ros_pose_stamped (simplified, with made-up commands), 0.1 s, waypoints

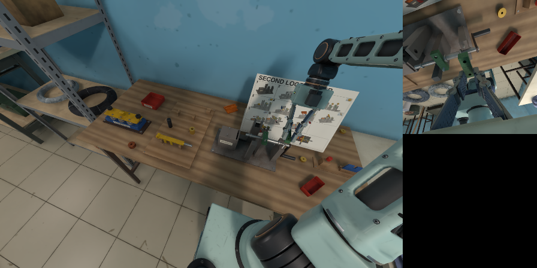R 419 -44 188, -46 1 -89, -3 -100 0, 19. Base. Camera -10 160 641, 56 21 -80, 34 -94 0
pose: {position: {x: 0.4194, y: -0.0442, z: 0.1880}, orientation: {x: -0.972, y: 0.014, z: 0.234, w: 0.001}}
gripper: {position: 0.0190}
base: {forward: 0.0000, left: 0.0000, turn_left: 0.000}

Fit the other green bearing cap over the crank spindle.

pose: {position: {x: 0.4181, y: -0.0478, z: 0.1767}, orientation: {x: -0.972, y: 0.003, z: 0.237, w: 0.000}}
gripper: {position: 0.0005}
base: {forward: 0.0002, left: 0.0007, turn_left: 0.000}
